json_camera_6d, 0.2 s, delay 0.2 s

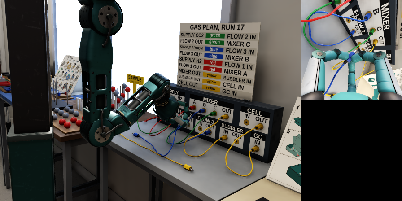R 143 83 1169, 71 49 51, 69 -35 -63, 10, tips 0 -17 137, 6 4 132, -13 8 137. Base. Camera 456, 3 -97 -22
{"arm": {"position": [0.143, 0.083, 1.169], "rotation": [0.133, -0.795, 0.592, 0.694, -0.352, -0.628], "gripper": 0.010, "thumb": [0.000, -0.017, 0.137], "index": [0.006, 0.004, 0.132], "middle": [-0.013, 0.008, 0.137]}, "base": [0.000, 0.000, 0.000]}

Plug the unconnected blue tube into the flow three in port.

{"arm": {"position": [0.146, 0.103, 1.232], "rotation": [0.124, -0.746, 0.654, 0.757, -0.355, -0.548], "gripper": 0.000, "thumb": [0.000, -0.010, 0.132], "index": [0.007, 0.004, 0.133], "middle": [-0.005, 0.000, 0.129]}, "base": [0.000, 0.000, 0.000]}
